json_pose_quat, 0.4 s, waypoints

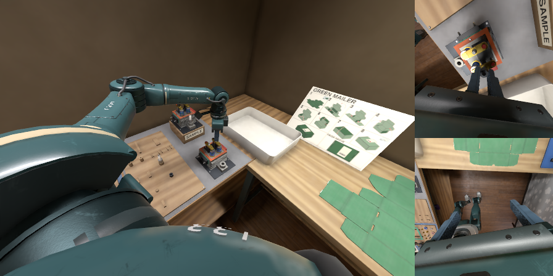R 367 -310 493, 0 0 -100, 0 -100 0, 110. L 514 323 139, 0 0 -100, 83 56 0, 16. Base. Head 38 42. Camera 95 52 582, 58 46 -67, 62 -79 0
{"right": {"position": [0.367, -0.310, 0.493], "rotation": [0.000, 1.000, -0.001, 0.000], "gripper": 0.110}, "left": {"position": [0.514, 0.323, 0.139], "rotation": [0.000, -0.468, -0.884, -0.001], "gripper": 0.016}, "base": [0.000, 0.000, 0.000], "head": [0.664, 0.734]}

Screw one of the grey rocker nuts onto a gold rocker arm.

{"left": {"position": [0.514, 0.323, 0.131], "rotation": [0.000, -0.558, -0.830, -0.001], "gripper": 0.009}, "head": [0.662, 0.733]}
